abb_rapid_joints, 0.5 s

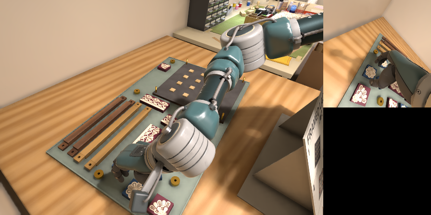R joints 66 -4 -93 76 30 -88 97, 535 182 65, 0 -1 -100, 98 -21 0, 55, tips 15 11 124, 24 81 126, 6 81 125, -10 40 66, -21 39 60. Torso joints 695. Base. Camera 407 396 522, 23 -71 -66, -94 -34 3
MoveAbsJ [65.7,-4.1,-92.9,76.3,29.7,-87.9,97.4], vmax, fine, tool0;
g_MoveTo 54.6;
Set_thumb [15.1,11.3,124.4];
Set_index [23.8,80.8,125.6];
Set_middle [6.0,81.0,125.4];
Set_ring [-9.7,39.8,66.0];
Set_little [-21.2,39.3,59.6];
Set_torso [695.1];
Set_base [0.0,0.0,0.0];

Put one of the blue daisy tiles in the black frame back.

MoveAbsJ [64.5,-4.2,-93.5,75.2,28.5,-86.6,97.8], vmax, fine, tool0;
g_MoveTo 52.5;
Set_thumb [15.0,13.1,124.5];
Set_index [23.8,80.3,125.6];
Set_middle [6.0,80.8,125.4];
Set_ring [-9.8,39.8,65.9];
Set_little [-20.7,38.5,59.9];
